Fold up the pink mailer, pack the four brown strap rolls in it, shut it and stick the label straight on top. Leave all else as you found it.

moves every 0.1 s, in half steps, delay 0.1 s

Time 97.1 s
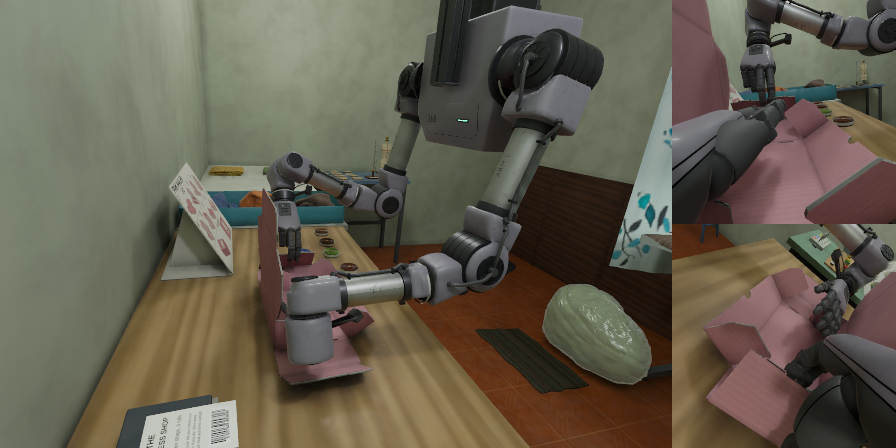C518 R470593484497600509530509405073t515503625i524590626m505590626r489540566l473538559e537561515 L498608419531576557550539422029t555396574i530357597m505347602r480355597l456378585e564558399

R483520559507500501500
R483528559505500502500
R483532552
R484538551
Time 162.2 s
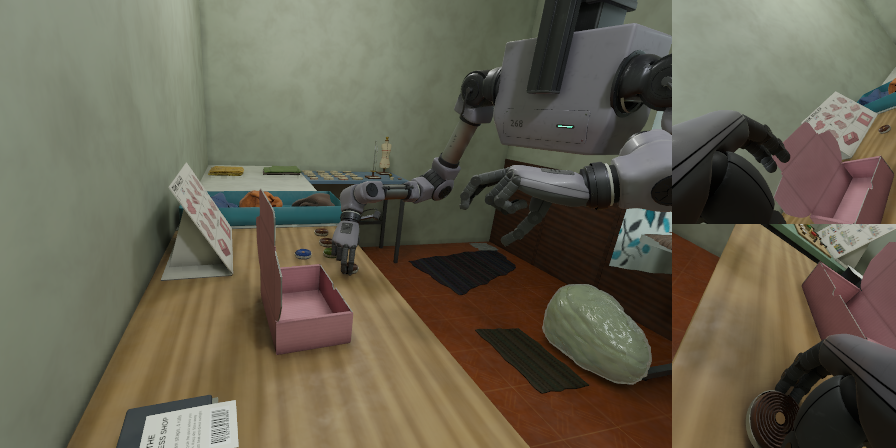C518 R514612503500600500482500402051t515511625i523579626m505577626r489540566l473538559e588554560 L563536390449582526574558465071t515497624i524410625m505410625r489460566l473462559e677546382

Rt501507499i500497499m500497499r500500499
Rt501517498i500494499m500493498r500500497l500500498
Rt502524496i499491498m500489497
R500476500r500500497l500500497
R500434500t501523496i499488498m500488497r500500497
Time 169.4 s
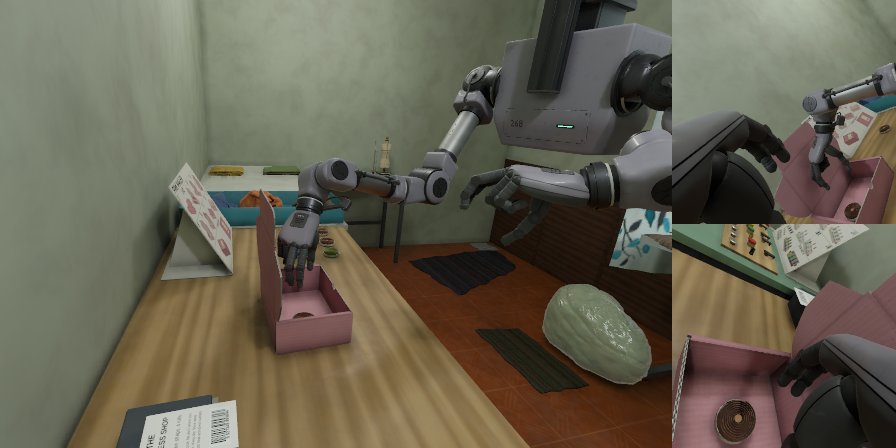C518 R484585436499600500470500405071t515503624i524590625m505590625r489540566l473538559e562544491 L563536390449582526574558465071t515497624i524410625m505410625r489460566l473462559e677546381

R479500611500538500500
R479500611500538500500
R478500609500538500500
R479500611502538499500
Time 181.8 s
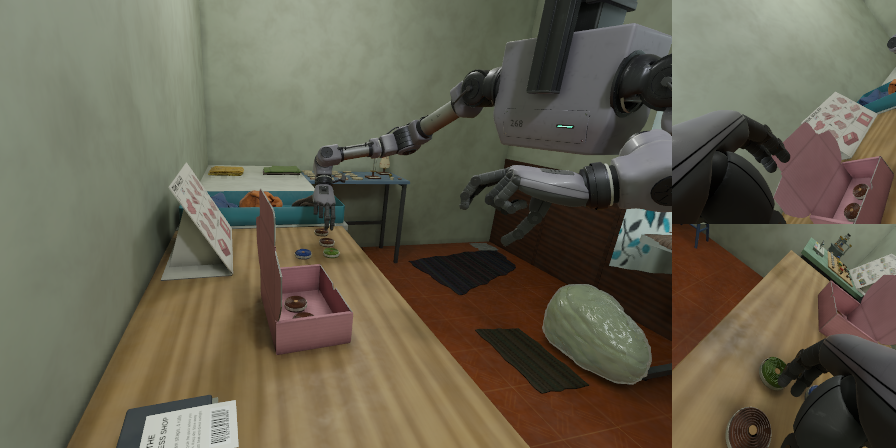C518 R494595558500600500516500401072t515503624i524590625m505590626r489540566l473538559e562520588 L563536391449582526574558465071t515497624i524410625m505410625r489460566l473462559e677546382

hold
R500542496
R500580491
R503584488
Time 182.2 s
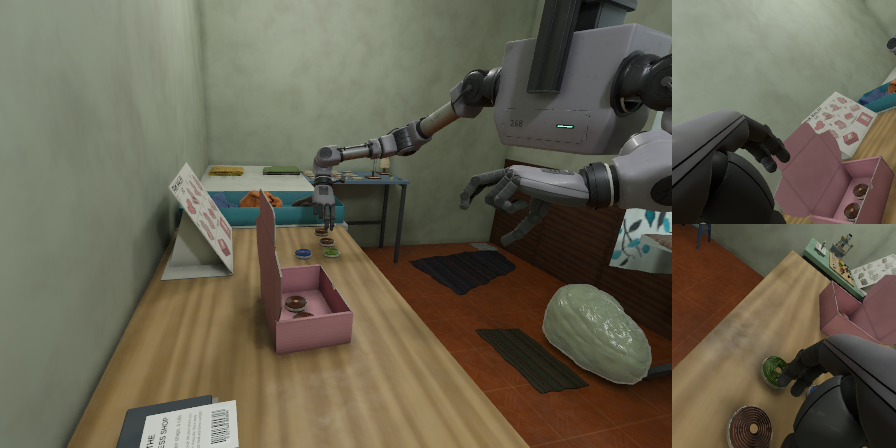C518 R493598558500600500516500401072t515503624i524590625m505590626r489540566l473538559e562523586 L563536391448582526574558465071t515497624i524410625m505410625r489460566l473462559e677546382

R500564496
R500536500
hold
hold
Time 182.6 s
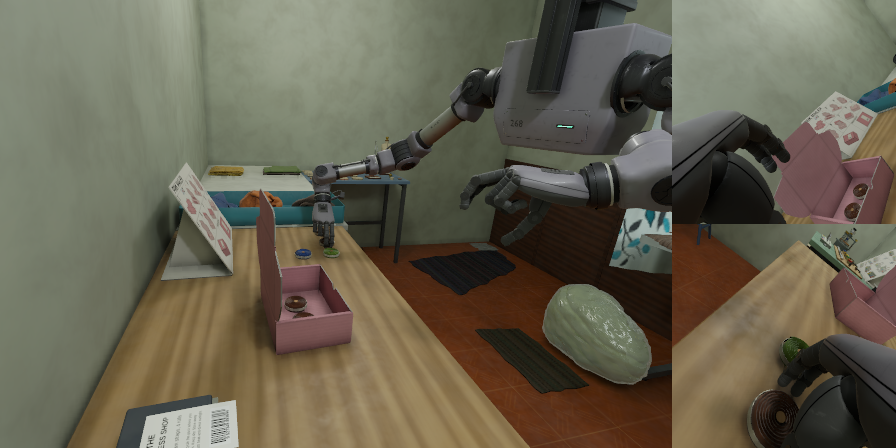C518 R494612556500600500516500401072t515503624i524590625m505590626r489540566l473538559e560532576 L563536390449582526574558465071t515497624i524410625m505410625r489460566l473462559e677546382

R498500501
hold
hold
Rt500501500i500498500m500498500
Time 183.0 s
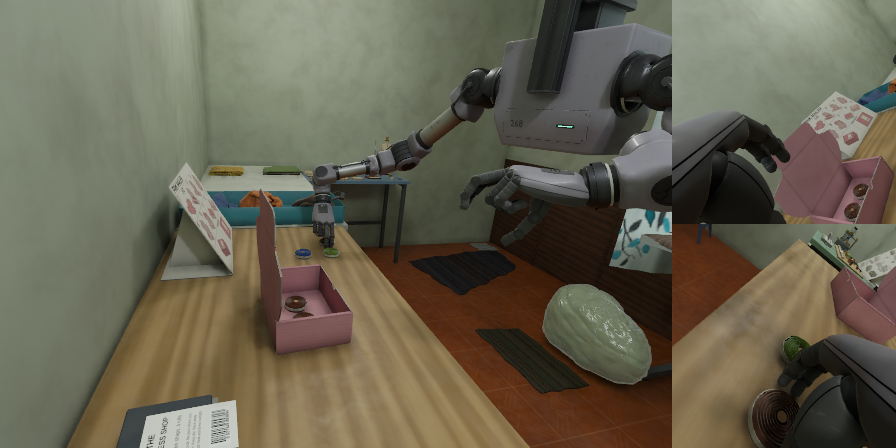C518 R494612556500600500516500401071t515503624i524590625m505590626r489540566l473538559e560533576 L563536390449582526574558465071t515497624i524410625m505410625r489460566l473462559e677546382

Rt500505500i499495500m500495500
Ri499495500
Rt500505500i499495500m500495500
Rt500504500i500495500m500495500
Rt500504500i500495500m500495500
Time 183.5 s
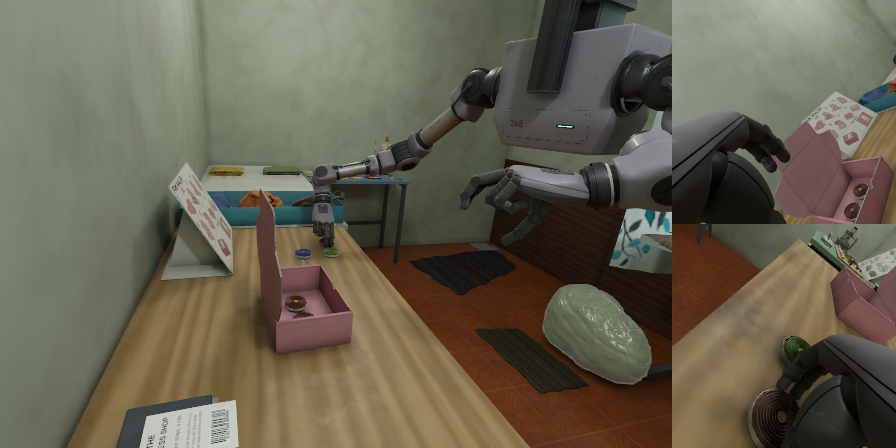C518 R494612556500600500516500401061t515508624i524584625m505584626r489540566l473538559e560533576 L563536390449582526574558465071t515497624i524410625m505410625r489460566l473462559e677546382

Rt500504500i500495500m500495500
Rt499504500i500495500m500495500
Rt499504500i500495500m500494500
Rt500499500i500500501m500498500
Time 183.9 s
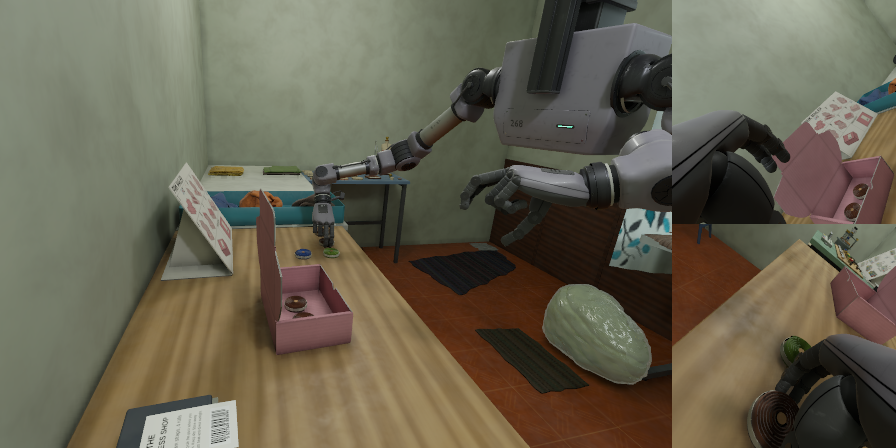C518 R494612556500600500516500401052t515511625i523578625m505578626r489540566l473538559e560533576 L563536390449582526574558465071t515497624i524410625m505410625r489460566l473462559e677546382

Rt501508500i500497500m500497499
Rt502517498i500493499m500494498r500500497l500500498
R500492500t502524496i499489498m500490497
R498454501r500500497l500500497
R496416497t501523496i499487498m500488497r500500497
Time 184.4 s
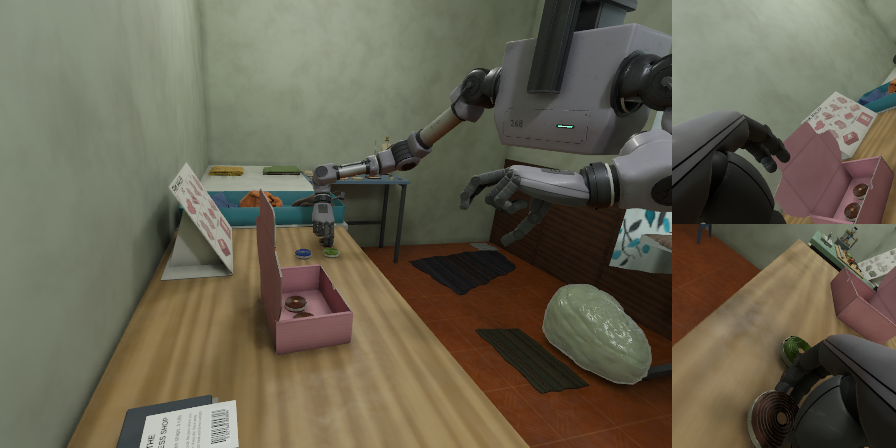C518 R494611556500600500516500401049t515513624i523578626m505577625r489540563l473538558e560532576 L563536390449582526574558465071t515497624i524410625m505410625r489460566l473462559e677546382

R492404477500502500500l500500498
R487414449500504500500r500500497l500500498
R481444421499506498500
R475468404499508498500t503523496r500501497l500501498
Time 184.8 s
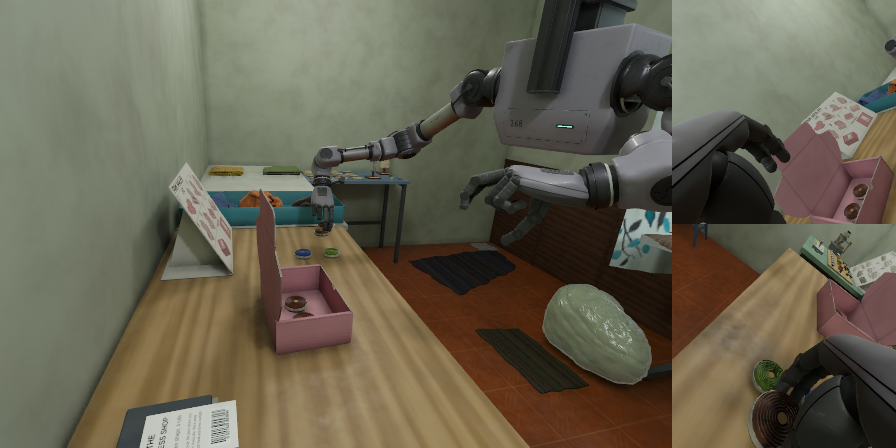C518 R492594551500600501515501401048t515514624i523578626m505577625r489540560l473538555e562523586 L563536390448582526574558465071t515497624i524410625m505410625r489460566l473462559e677546382

R471484392498508501500
R470488395498508501500r500501498l500501498
R469488395500508500500
R470488395500508500500r500501498l500501498
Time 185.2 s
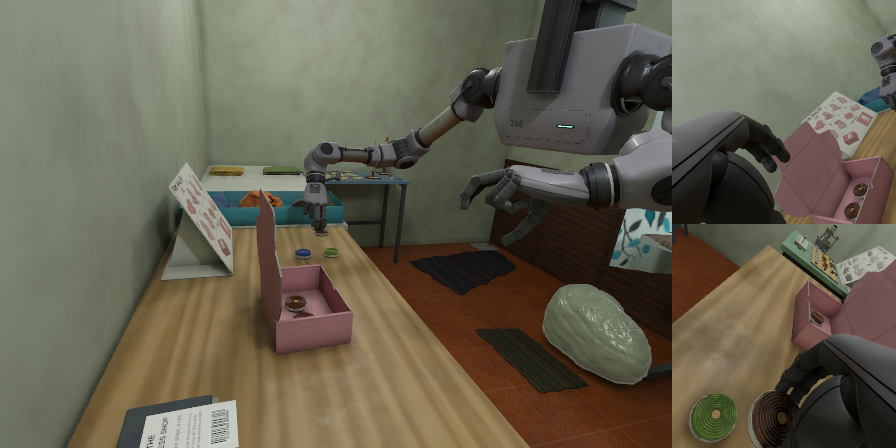C518 R487589530500600500509500400048t515514624i523578626m505577625r488541557l473539553e558533574 L563536390449582526574558465071t515497624i524410625m505410625r489460566l473462559e677546382

R470488395500508500500
R471490396501508502500
R470490395501508502500
R475490395500508500500
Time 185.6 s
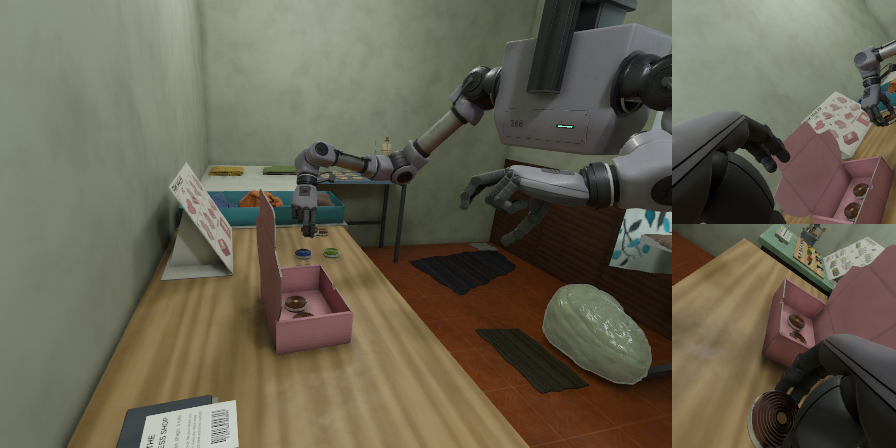C518 R480586508500600500503500400048t515514624i523578626m505577625r488542556l472540551e553542553 L563536390448582526574558465071t515497624i524410625m505410625r489460566l473462559e677546382

R480490392498508501500
R488494391498508501500
R501498394501508502500
R510500394501508502500
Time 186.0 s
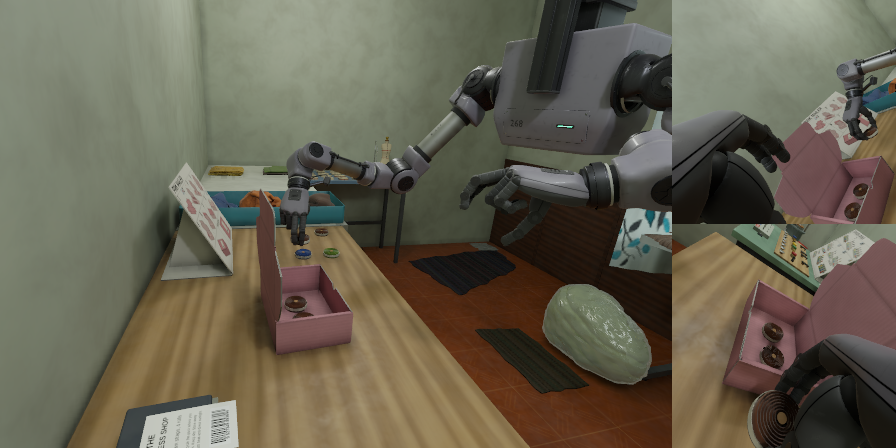C518 R476584485500600500497500400048t515514624i523578626m505577625r488542555l472540551e550545531 L563536390448582526574558465071t515497624i524410625m505410625r489460566l473462559e677546382

R516502393500508500500
R519504390500508500500
R521504393500508500500
R521504393501508502500
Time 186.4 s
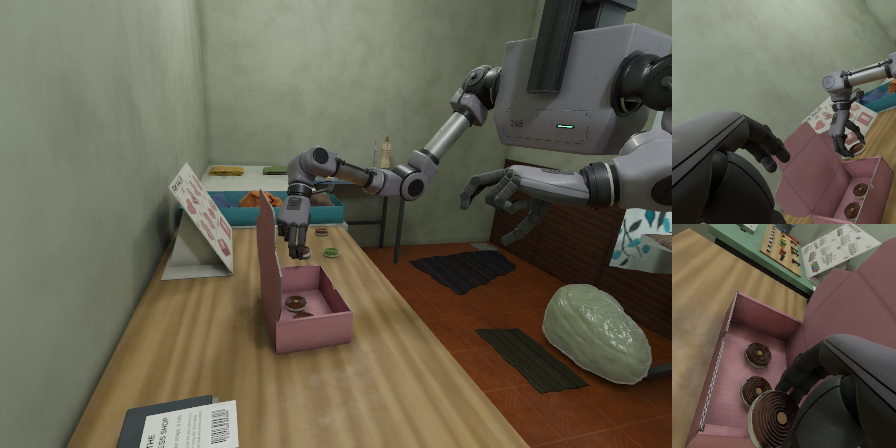C518 R479585462501600500491500400048t515514624i523578626m505577625r488542555l472540551e553545511 L563536390449582526574558465071t515497624i524410625m505410625r489460566l473462559e677546382

R520504391501508502500
R521504393498508501500
R520504396498508501500
R520504402500508500500
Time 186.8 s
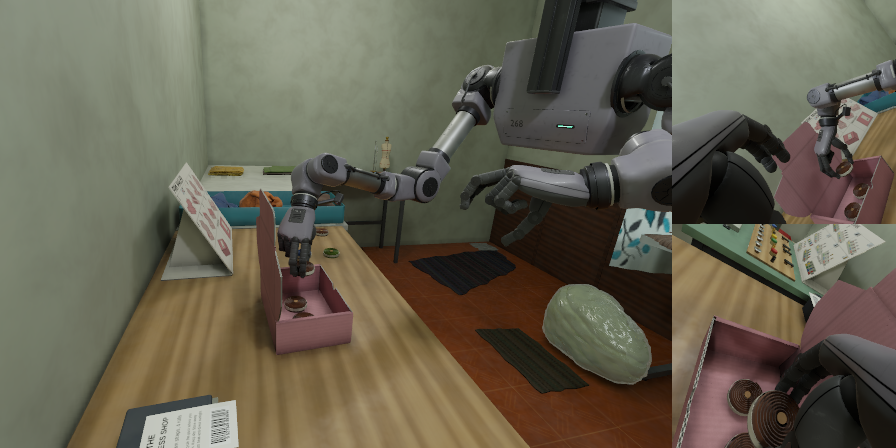C518 R483586439500600500485500401048t515514624i523578626m505577625r488542555l472540551e558542494 L563536390449582526574558465071t515497624i524410625m505410625r489460566l473462559e677546382

R512502435
hold
R498500501
R501500502
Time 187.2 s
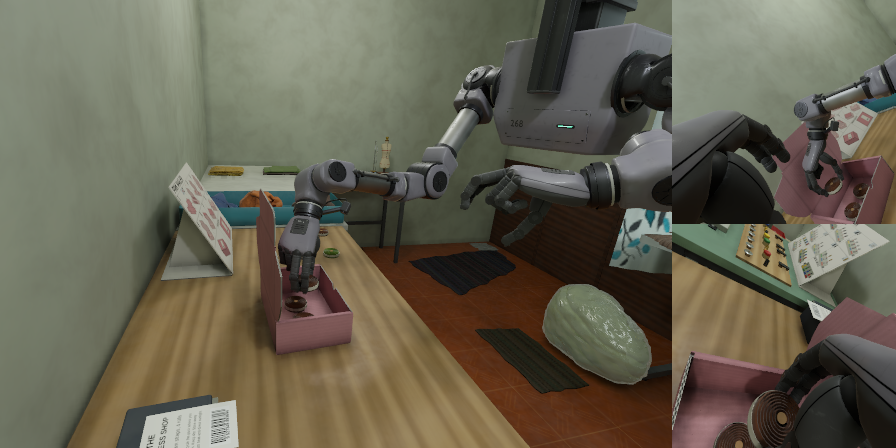C518 R486586425501600500482500402048t515514624i523578626m505577625r488542555l472540551e559538484 L563536390448582526574558465071t515497624i524410625m505410625r489460566l473462559e677546382

R500506500
R499538503
R497572504
R499580503
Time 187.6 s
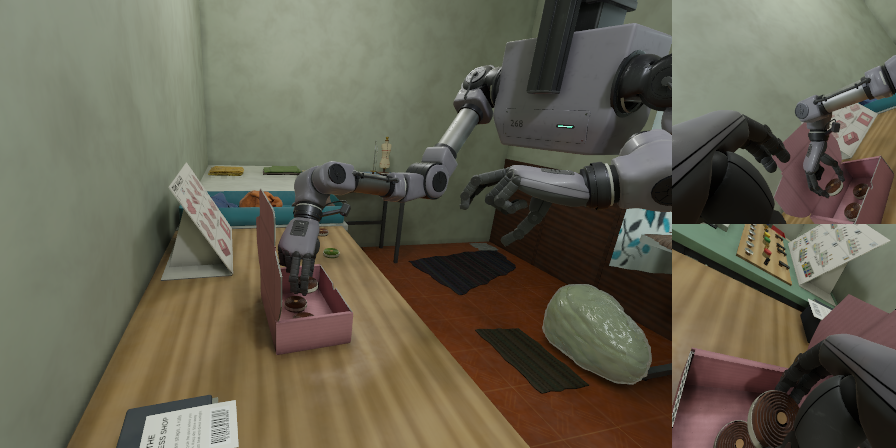C518 R486590425500600500482500402048t515514624i523578626m505577625r488542555l472540551e559538485 L563536390448582526574558465071t515497624i524410625m505410625r489460566l473462559e677546382

R500570500
R500550500
R500536500
R500518500
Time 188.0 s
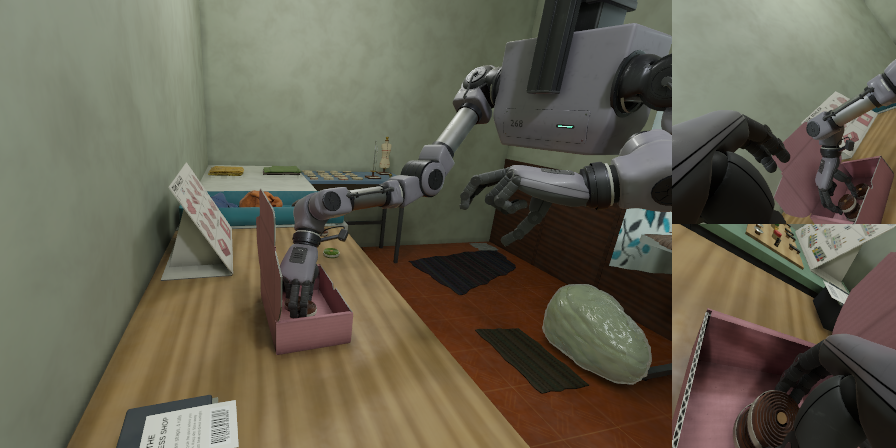C518 R486605426501600500482500402048t515514624i523578626m505577625r488542555l472540551e556536485 L563536390449582526574558465071t515497624i524410625m505410625r489460566l473462559e677546382

R500506500
hold
hold
Rt501512499i500494499m500494499
Rt500501500i500499500m500499500
